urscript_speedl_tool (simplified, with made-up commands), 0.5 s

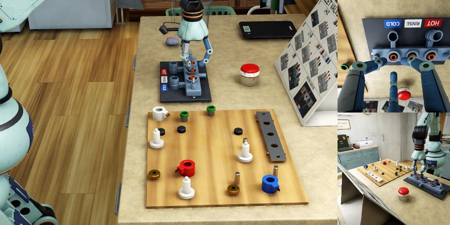R 64 739 1592, 1 100 1, 50 -1 87, 36, tips 0 -25 146, 23 13 146, -22 13 146. Base. Camera 1697, -1 50 87, 100 2 0

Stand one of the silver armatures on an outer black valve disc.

speedl(in_tool([0.000, 0.000, -0.008, 0.00, 0.00, 0.00]), a=5)
rq_move(190)
set_thumb([0.000, 0.000, 0.000])
set_index([0.000, 0.000, 0.000])
set_middle([0.000, 0.000, 0.000])
set_base([0.000, -0.005, 0.000])
